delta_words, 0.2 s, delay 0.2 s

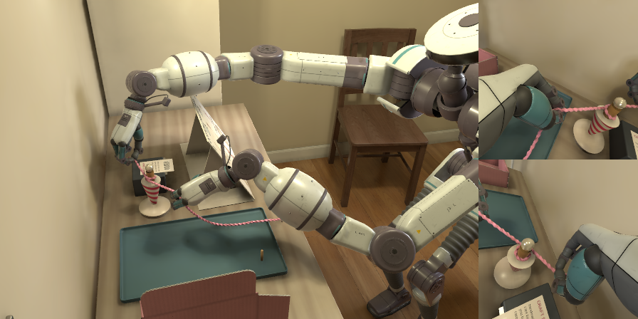R -350 824 1179, 2 100 2, -53 3 -85, 0, tips 24 47 134, 28 66 136, 9 55 81. L -187 853 1028, -57 69 45, 62 0 79, 0, tips 21 -51 153, 33 -62 154, 9 -62 155. Base. Camera 1759, 0 57 82, 100 0 0

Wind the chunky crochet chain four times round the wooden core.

R right 90 up 1 away 24 tipaway 0t501505497i501495498m500499501 L right 1 near 1t501492497i499504498m500504498 B500500500
